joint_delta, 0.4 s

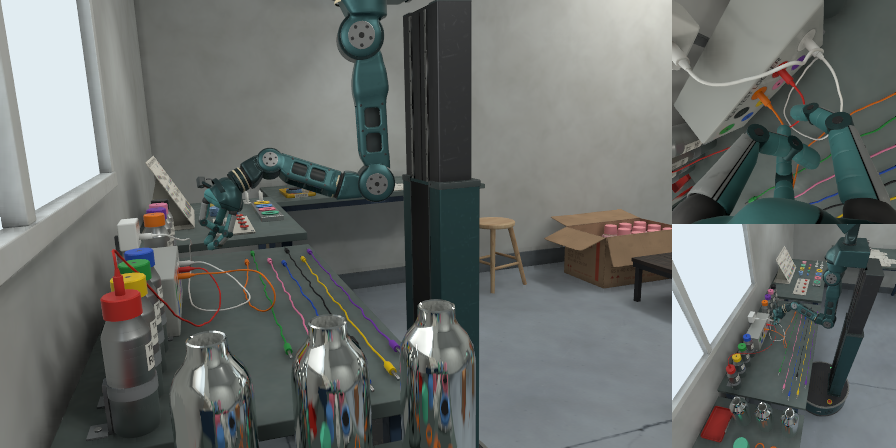R joints 13 -10 120 26 -48 145, 474 -45 160, 46 -4 -89, -87 -23 -44, 28, tips 0 30 107, 16 9 153, -16 9 153. Torso joints 763. Base. Camera 497 1277 447, -25 -95 -20, -96 26 -5

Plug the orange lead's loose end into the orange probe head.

R478463567431414210499t500500499i500500500m500500500 B500500500
